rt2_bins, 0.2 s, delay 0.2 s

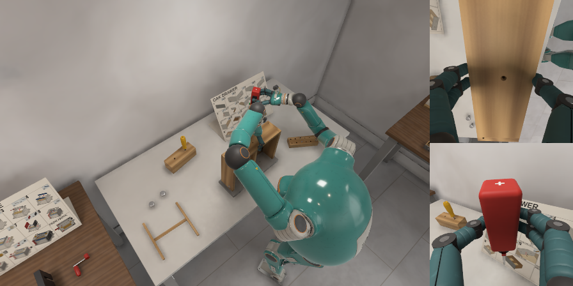R 551 -328 336, 94 25 -25, 26 -97 1, 35, tips 0 -26 144, 12 26 147, -12 26 146. L 417 -90 280, 0 0 -100, -98 21 0, 88, tips 0 53 146, 12 -51 147, -12 -51 147. Base. Camera 42 684 1403, 37 -47 -80, -79 -61 -2

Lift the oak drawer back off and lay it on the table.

0 128 128 128 128 128 128 215 128 128 128 128 128 128 128 128 128 128 128 131 128 128 128 108 128 128 128 128 128 128 128 128 128 128 128 128
